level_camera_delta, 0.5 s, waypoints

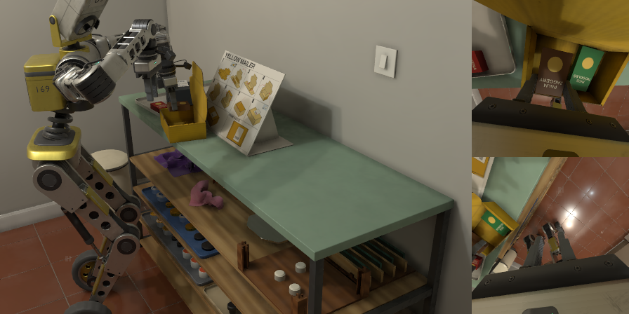R -280 517 1635, 3 100 0, -20 1 -98, 30. L -256 655 1947, 10 99 3, 27 0 -96, 50. Base. Camera 751, -1 41 91, 100 3 0

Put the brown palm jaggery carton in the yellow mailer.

R501501501500500500500 L502534501500499500497 B500500500
